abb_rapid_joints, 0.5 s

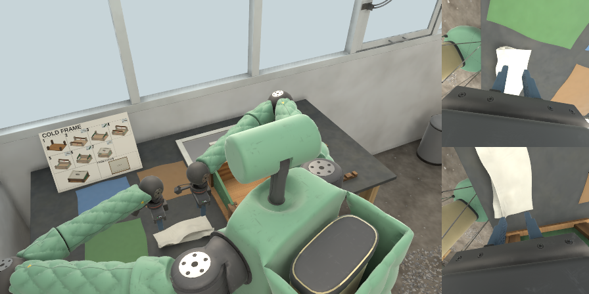R joints 85 41 -103 136 76 -82 25, 491 -73 112, 0 0 -100, 95 -32 0, 38. L joints 79 44 -94 130 -104 86 -22, 550 98 111, 0 0 -100, 95 -32 0, 31. Torso joints 699. Base. Camera -296 489 1235, 58 -51 -63, -67 -74 -3
T_ROB_R: MoveAbsJ [85.5,40.6,-102.8,135.7,75.7,-81.6,25.5], vmax, fine, tool0;
T_ROB_R: g_MoveTo 38.2;
T_ROB_L: MoveAbsJ [78.5,44.0,-93.7,130.0,-104.2,86.4,-22.3], vmax, fine, tool0;
T_ROB_L: g_MoveTo 31.0;
Set_torso [698.9];
Set_base [0.0,0.0,0.0];

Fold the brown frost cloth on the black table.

T_ROB_R: MoveAbsJ [86.8,44.4,-101.4,125.6,79.8,-80.2,11.9], vmax, fine, tool0;
T_ROB_R: g_MoveTo 46.1;
T_ROB_L: MoveAbsJ [79.9,37.0,-92.1,116.0,-101.5,86.2,-30.3], vmax, fine, tool0;
T_ROB_L: g_MoveTo 46.0;
Set_torso [699.9];
Set_base [0.0,0.1,0.0];
